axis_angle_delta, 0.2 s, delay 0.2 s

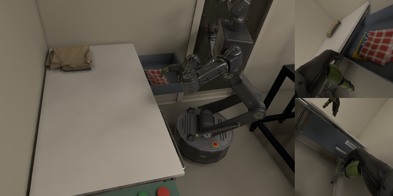R 197 -221 633, 52 26 -82, 76 31 58, 3, tips 15 38 124, 21 56 125, 4 56 125, -13 56 122, -28 58 109. L 380 115 816, 20 9 -98, -97 17 -18, 96, tips 15 11 123, 21 -102 125, 4 -105 125, -12 -105 122, -28 -103 103. Base. Camera 407 1422 1759, 7 -74 -66, -99 -15 6

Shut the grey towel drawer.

right position: 2.0 0.9 0.0; gripper: 0.3; thumb: 0.0 0.0 0.0; index: 0.0 0.0 0.0; middle: 0.0 0.0 0.0; ring: 0.0 0.1 0.0; little: 0.0 0.1 0.0
left position: 0.0 0.0 0.0; thumb: 0.0 0.0 0.0; index: 0.0 -0.2 -0.1; middle: 0.0 0.0 0.0; ring: 0.0 0.0 0.0; little: 0.0 0.0 0.0
base: 0.0 0.0 0.0
